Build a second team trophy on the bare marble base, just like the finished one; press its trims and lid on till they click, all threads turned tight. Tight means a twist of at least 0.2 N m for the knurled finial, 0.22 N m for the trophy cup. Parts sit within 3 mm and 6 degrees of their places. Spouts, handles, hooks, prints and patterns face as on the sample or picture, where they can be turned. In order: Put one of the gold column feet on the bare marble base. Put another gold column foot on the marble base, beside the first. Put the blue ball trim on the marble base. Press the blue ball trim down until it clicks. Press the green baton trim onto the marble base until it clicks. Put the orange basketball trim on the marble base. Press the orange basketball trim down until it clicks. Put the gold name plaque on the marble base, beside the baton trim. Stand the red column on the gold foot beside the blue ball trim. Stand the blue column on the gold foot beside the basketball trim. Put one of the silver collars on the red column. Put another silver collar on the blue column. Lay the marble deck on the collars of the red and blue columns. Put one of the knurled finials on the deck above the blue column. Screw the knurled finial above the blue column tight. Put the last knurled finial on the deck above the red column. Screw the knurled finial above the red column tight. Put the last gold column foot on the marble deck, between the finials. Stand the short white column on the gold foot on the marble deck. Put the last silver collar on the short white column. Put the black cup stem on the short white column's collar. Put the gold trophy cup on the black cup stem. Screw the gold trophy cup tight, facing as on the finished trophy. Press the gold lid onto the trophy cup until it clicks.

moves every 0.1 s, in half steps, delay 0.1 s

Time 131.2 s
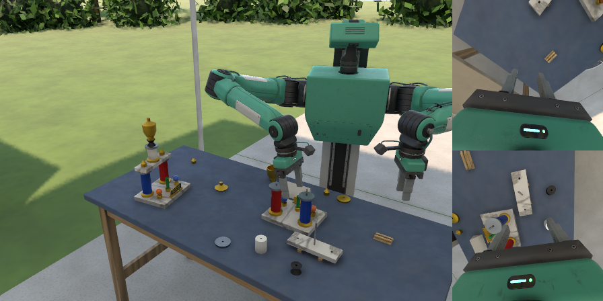C525 R550665521517598487440500420082e492595607 L628652495500600500511500599043e711597538

hold
hold
hold
hold
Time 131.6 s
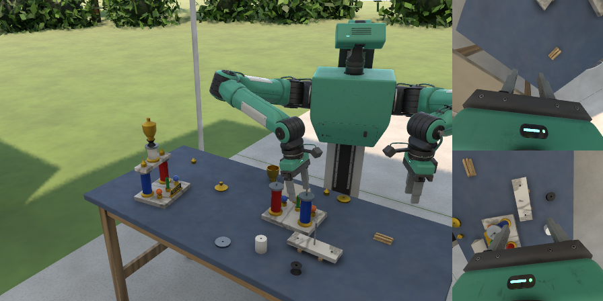C525 R551665520517598487440500420082e493595605 L628652494500600500511500599043e712597537

hold
hold
hold
hold
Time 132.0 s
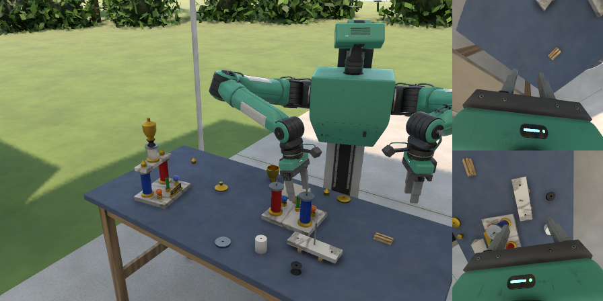C525 R551665520517598487440500420082e493595605 L629652494500600500511500599043e712597537

R512508498497500496500
R525522493494500491500
R543538488489500486500
R554544484486500480500
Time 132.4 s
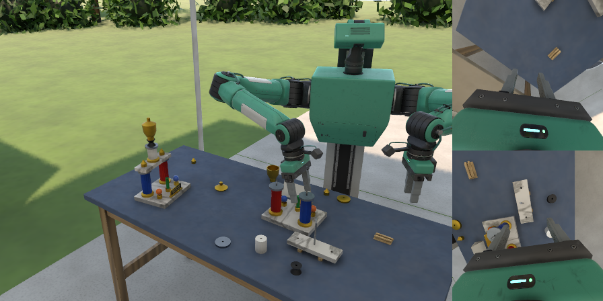C525 R555669519521596484440500420082e493599604 L629652494500600500511500599043e712597537

R554546484486500480500
R544542486487502484500
R527534493492500489500
R510524500
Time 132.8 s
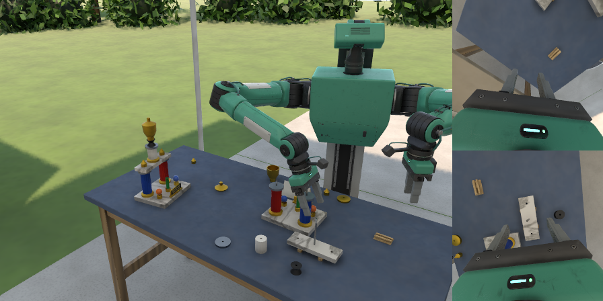C525 R565679515533591475440500420082e493607601 L629652494500600500511500599043e712597537

R500512502
hold
hold
hold
hold
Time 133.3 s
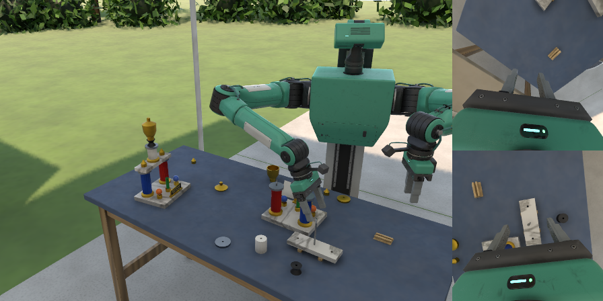C525 R565681515534591475440500420082e493608601 L629652494500600500511500599043e712597537

hold
R500516502
R501534504
R501552504e506524489
R498562502e506528489
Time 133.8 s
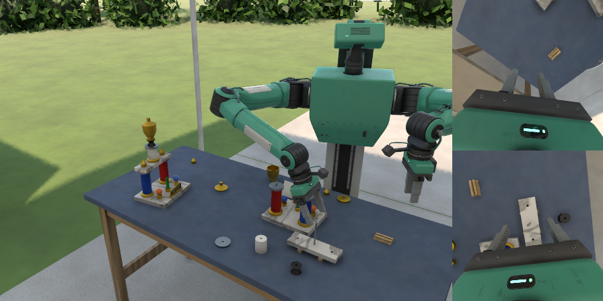C525 R566688515534591475440500420082e493611600 L629652494500600500511500599043e712597537

R500568502e506534489
R500568502
R500568502
R500566502
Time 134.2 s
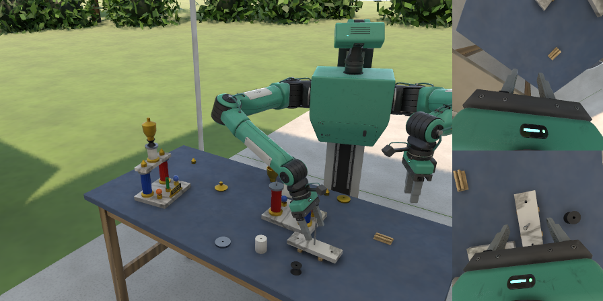C525 R565703515534591475440500420082e495619598 L629652494500600500511500599043e712597537

R500560502498502500500
R498552502
R498536502
R500520502
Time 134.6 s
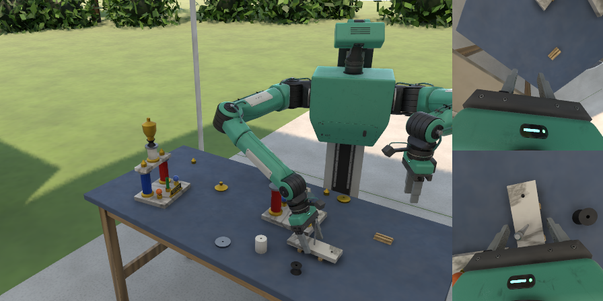C525 R565715515533591474440500420082e496625596 L629652494500600500511500599043e712597537

R503508504
hold
R500498502
R500498502500500500460
R500498502500500500460
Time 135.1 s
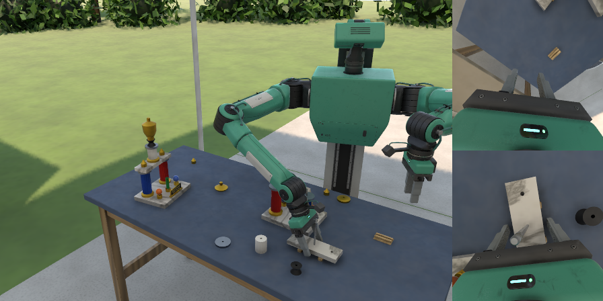C525 R565716515533591474440500420082e496626596 L629652494500600500511500599043e712597537

R500498502500500500460
R500498502500500500460
R500498502500500500490
R500498502500500500490
R500498502500500500490
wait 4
R500478502 L496504521
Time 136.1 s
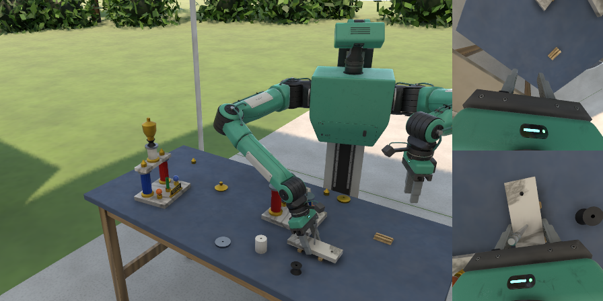C525 R565716515533591474440500420060e496626596 L629652494500600500511500599043e712597537

R500458502 L490512543
R500440502e497468505 L484522568e500508498
R499432504 L480528587500498500500e502506500
R498430502 L475534596e498506498
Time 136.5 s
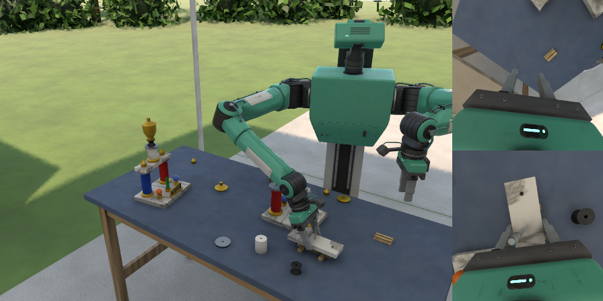C525 R565708516533591475440500420060e495619597 L626656504500600499511501599043e714597537

R498434502 L475534598e489504496
R498432509 L474536600e487506494
R491428518 L473534598502498500500e480506491
R478428537 L474536600e474506491
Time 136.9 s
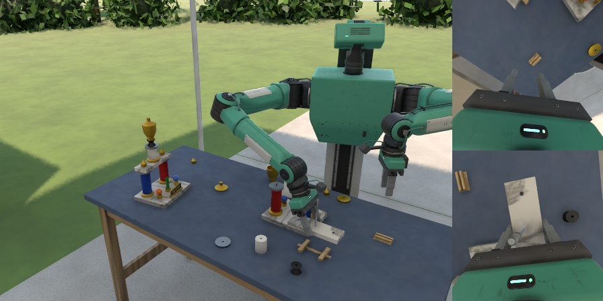C525 R565694517533591474440500420060e492612601 L620664525500600499510501600043e711598536

R467434555 L474536600
R461440564 L474536600500498500500
R459442565 L473536598
R460446568 L475536598e447506487
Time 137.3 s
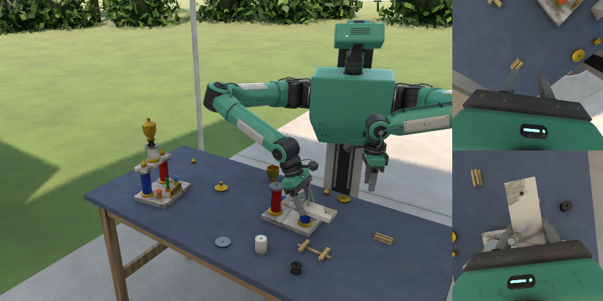C525 R558680528533591474440500420060e483606615 L615672546501600499508501600043e703599534

R458450571 L475536598e439506489
R458456571 L475538598500498500500e431512488
R459462566 L475538598e427516489
R467480555 L475536598e419516493
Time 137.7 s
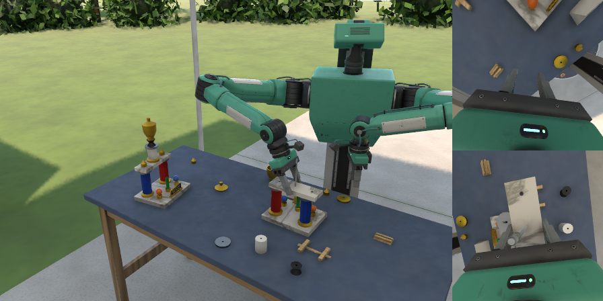C525 R549671542533591474440500420060e475603631 L609681567501600498507501600043e688601532

R477502541 L475538598e414520496
R488522523 L475538598e405524501
R498528509 L475538598502498502500e402526508
R500518502 L477538596
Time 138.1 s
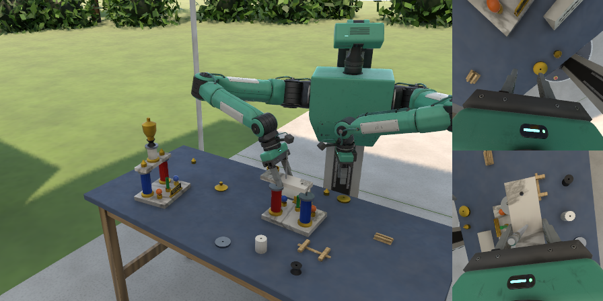C525 R544673550534591475440500420060e473606637 L603689588501600498507501600043e667605532

R502502502 L478540591500498500500
L483546574
L489552551
L497548525
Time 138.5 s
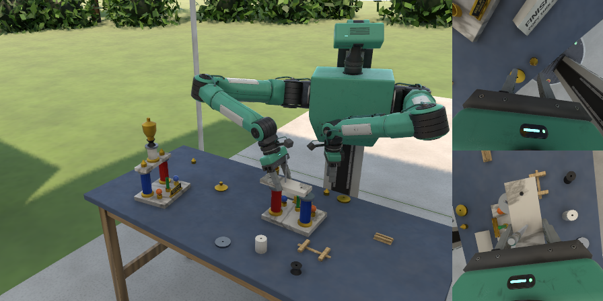C525 R544675550534591475440500420060e472606637 L598699605501600498505502600043e649613536

L502538510
L502520502
hold
hold
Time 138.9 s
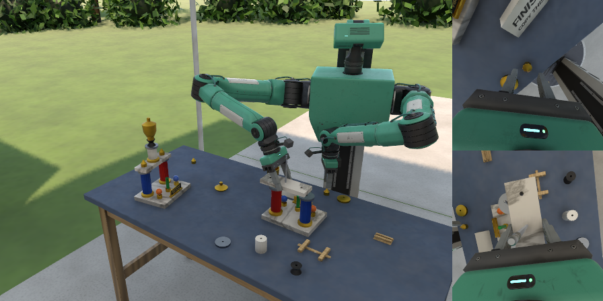C525 R544675550534591475440500420060e473606637 L598706607501600499505501600043e647618537

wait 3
R504494501 L504498501
R506494501
L504500499
hold
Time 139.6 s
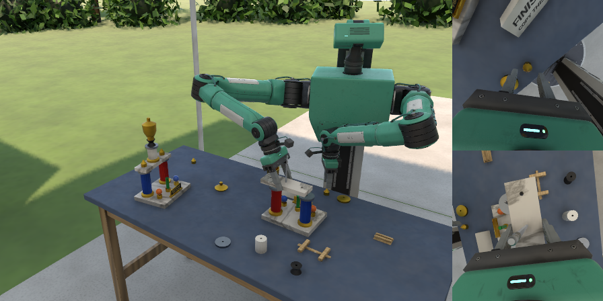C525 R545674550534591475440500420060e473606636 L598706606500600499505501600043e647617537

L502498502
hold
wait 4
R510496512
R519498525
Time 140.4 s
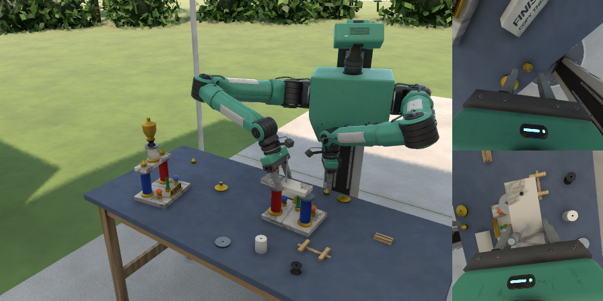C525 R545675550534591475440500420060e473606637 L598706606500600499505501600043e647617537

R525500534
R527500536
R524500532e501494504
R517498523
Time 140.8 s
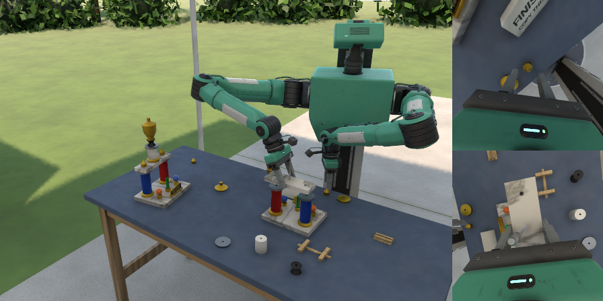C525 R550675556534591474440500420060e472605638 L598706607500600499505501600043e647617537

R510496512
R505496505
hold
hold
R502496502
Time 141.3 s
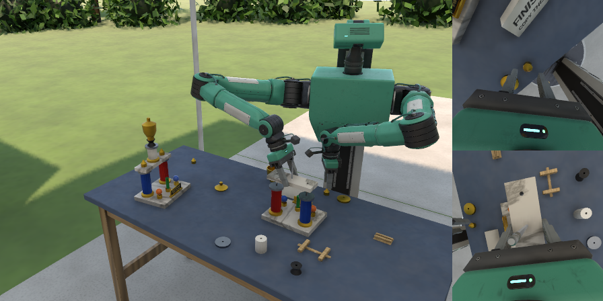C525 R551676559534591475440500420060e472605639 L598706606500600499505501600043e647617537

R502500502
R502504502
R502506502
R502506502
R502508502
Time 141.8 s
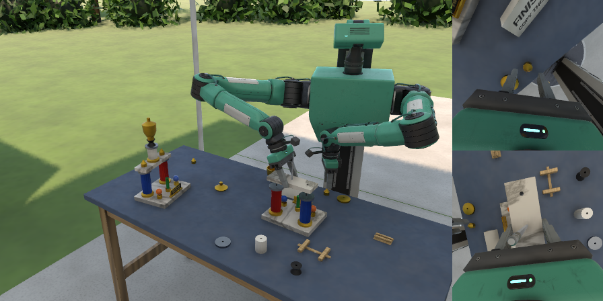C525 R551678558534591475440500420060e472606638 L598706606500600499505501600043e647617537

R502508502
R502506502
R502506502
R502506502
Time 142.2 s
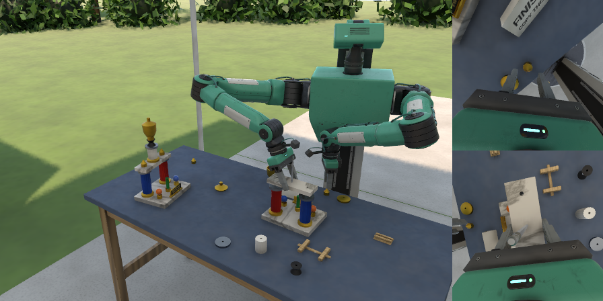C525 R551680558534591475440500420060e472607638 L598706606500600499505501600043e647617537

R503508504
R503506504
R502506502
R502506502
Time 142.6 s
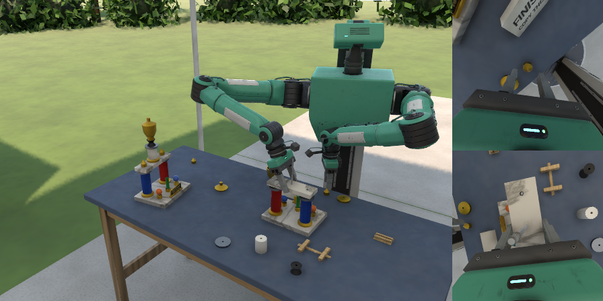C525 R551682559534591475440500420060e472608637 L598706606500600499505501600043e647617537

R502506502
hold
hold
hold
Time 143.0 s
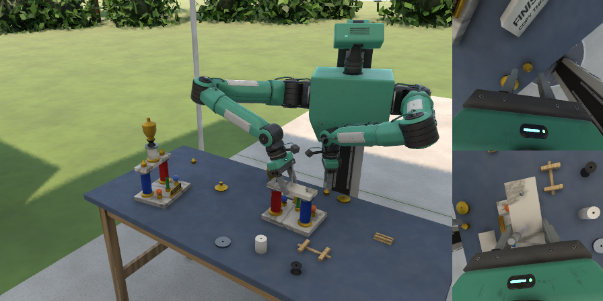C525 R551684559534591474440500420060e472609637 L598706606500600499505501600043e647617537

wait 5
L502514502
L500530502
L500542502
L500542502
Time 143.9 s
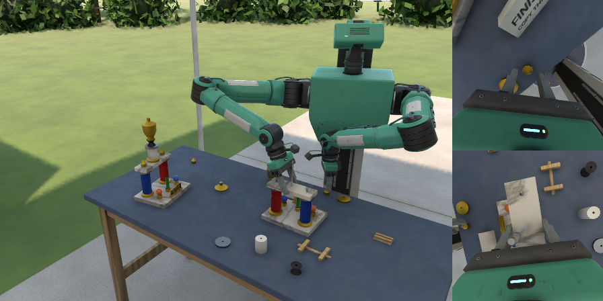C525 R551684558534591474440500420060e472609637 L598712607501600499505501600043e646622537

L502534502
L502520502
L502508500
hold
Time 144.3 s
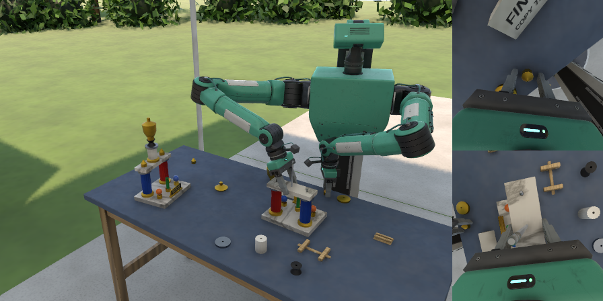C525 R551684558534591474440500420060e472609637 L598717606501600499505501600043e645626537

hold
R502498502500500500514 L502500502500500500460
L502500502500500500460
R504498501 L502498502500500500467
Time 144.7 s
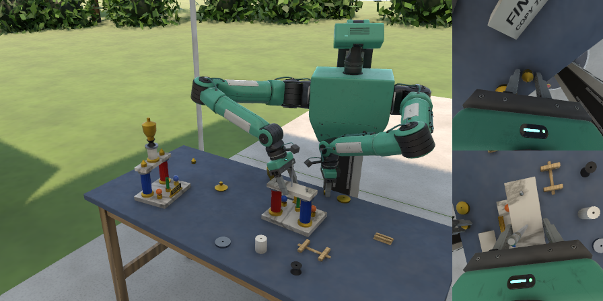C525 R552684559534591474440500420074e472609637 L598717606501600499505501600024e645626537

hold
hold
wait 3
R502478502
R502454502 L502496502
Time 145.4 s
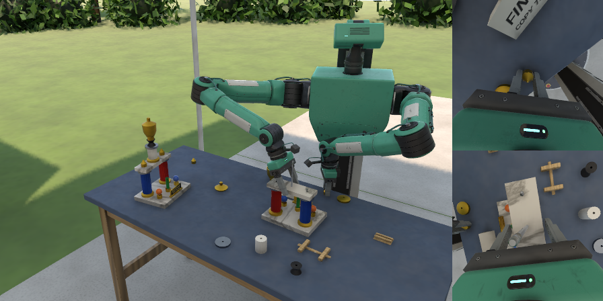C525 R552684559534591475440500420074e472608637 L598717606501600499505501600023e645626537

R504434501 L502480502
R504422501 L500462502
R502418502e506466509 L499446496
R502416500 L494434487500496500500
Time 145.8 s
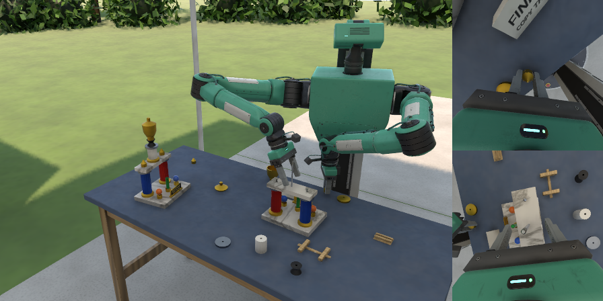C525 R552669558534591474440500420074e472603640 L598712606501600499505501600023e647621537

R502416500 L482432467500492500500
R500418502 L472434446500488500500e533450494
R492430503502500502500 L463436434500484500500
R478446504503500506470 L461436430498484500500
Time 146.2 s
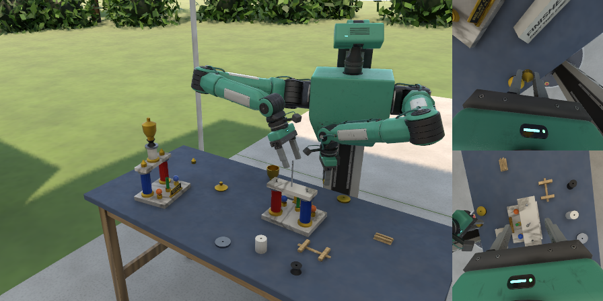C525 R551650558533591475440500420074e473597643 L592696596501600499497501600023e654610535

R450474505506500509500 L463438430498484500500
R424500508510500512500 L460440428500484502500
R404516510513500514500e491508528 L460442428500484500500
R394520511513500518500 L460442426500484500500
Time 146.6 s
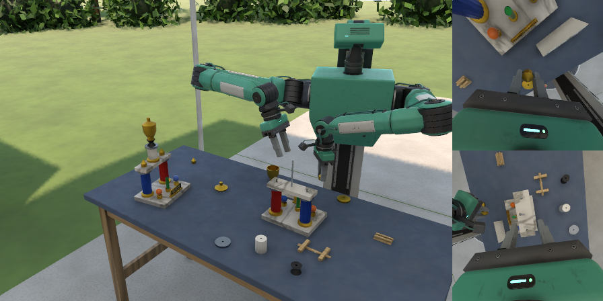C525 R539648560527594480440501420044e471598648 L584684582501600499486501599023e659604534

R391516514512500520500 L460442428498484500500
R391512514512500520500 L460444428498482500500e499474506
R390510512513500518500 L460446428500482500500
R390506512513500518500 L460446426500484502500
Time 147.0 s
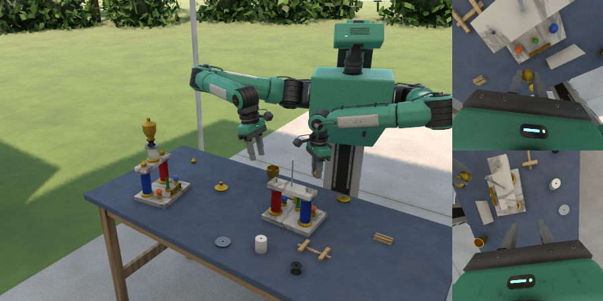C525 R514652562515598489440500420044e470601654 L575672567501600499474501596023e660599535

R396506511514500520500e499498506 L463450430498484502500
R406504509512500518500e501494504 L468458437498486500500
R428500507509500515500 L475476452498490500500
R452500507506500509500 L481500465498492500500
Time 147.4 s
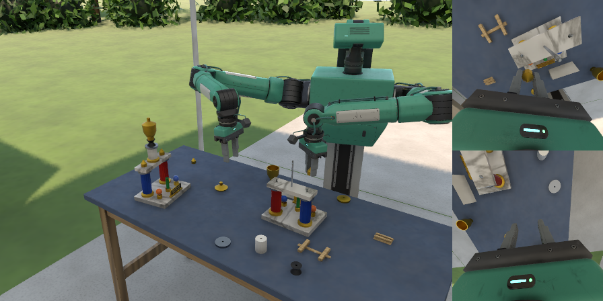C525 R493654565503600498440501420044e469601656 L567662552501600500463500593023e657598536

R478498504503500506500 L490528481
L499548494500498500500e491528496
R502496500 L502548502e493522497
L502536502
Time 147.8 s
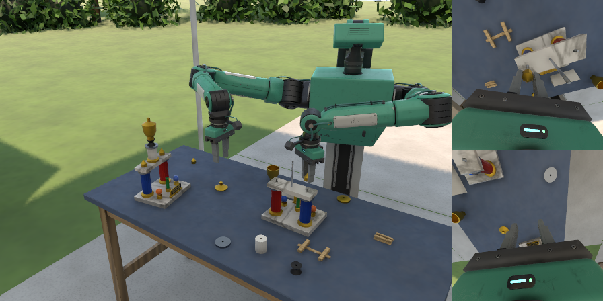C525 R488654565500600501440501420044e469601656 L565670548501600500460501592023e656602536

L502518502
L502506502
hold
hold
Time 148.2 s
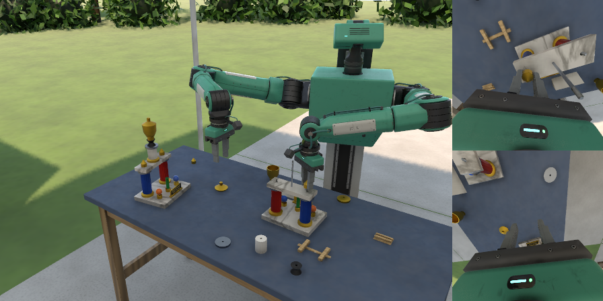C525 R488654565500600501440501420044e469601656 L565673548501600499461501592023e655603536

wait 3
L504500501
L504504501
L502506502
L502506502
L502506502
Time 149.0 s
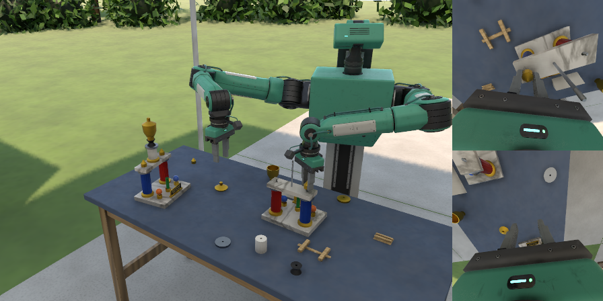C525 R488654565500600501440501420044e469601656 L565674548501600500461501592023e655604536

L502508502
L502508502
L502506502
L502504502
